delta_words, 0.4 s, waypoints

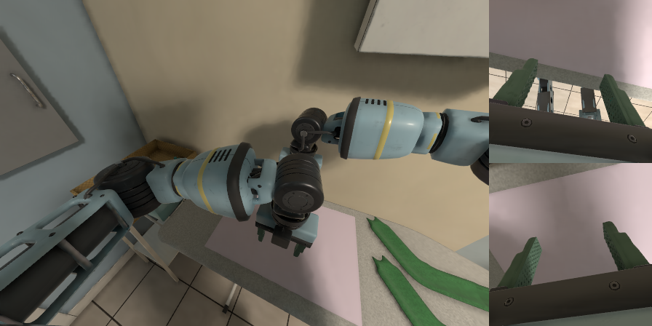R 156 393 357, 0 100 0, 92 0 -39, 75. L 82 395 174, 0 100 0, 92 0 -40, 75. Base. Head 2 40. Camera 1392, 0 65 76, 100 0 0

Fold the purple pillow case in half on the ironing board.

R right 3 down 106 cw 2 L left 3 down 104 away 4 cw 2 B500500500
